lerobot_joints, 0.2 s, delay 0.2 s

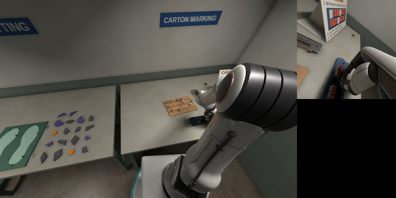R joints 28 9 132 -79 43 104, 423 -327 49, 0 -5 -100, 4 -100 5, 1, tips 20 49 176, 23 80 178, 9 64 89, -14 61 80, -31 59 72. Torso joints 463. Base. Camera 20 152 729, 67 -3 -74, -5 -100 0
{"j1.pos": 28.3, "j2.pos": 8.7, "j3.pos": 132.2, "j4.pos": -78.6, "j5.pos": 42.7, "j6.pos": 104.1, "grip.pos": 1, "thumb_x.pos": 20.4, "thumb_y.pos": 49.5, "thumb_z.pos": 175.8, "index_x.pos": 22.7, "index_y.pos": 79.7, "index_z.pos": 178.3, "middle_x.pos": 9.2, "middle_y.pos": 64.1, "middle_z.pos": 89.0, "ring_x.pos": -14.2, "ring_y.pos": 60.6, "ring_z.pos": 79.5, "little_x.pos": -31.1, "little_y.pos": 59.3, "little_z.pos": 72.1, "t1.pos": 463.2, "forward.pos": 0.0, "left.pos": 0.0, "turn_left.pos": 0.0}

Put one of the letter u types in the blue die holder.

{"j1.pos": 28.2, "j2.pos": 9.0, "j3.pos": 132.3, "j4.pos": -79.0, "j5.pos": 42.6, "j6.pos": 104.8, "grip.pos": 0, "thumb_x.pos": 21.7, "thumb_y.pos": 58.2, "thumb_z.pos": 173.3, "index_x.pos": 24.2, "index_y.pos": 70.6, "index_z.pos": 174.8, "middle_x.pos": 9.1, "middle_y.pos": 64.0, "middle_z.pos": 88.8, "ring_x.pos": -14.5, "ring_y.pos": 60.8, "ring_z.pos": 79.3, "little_x.pos": -30.4, "little_y.pos": 59.2, "little_z.pos": 72.0, "t1.pos": 463.2, "forward.pos": 0.0, "left.pos": 0.0, "turn_left.pos": 0.0}
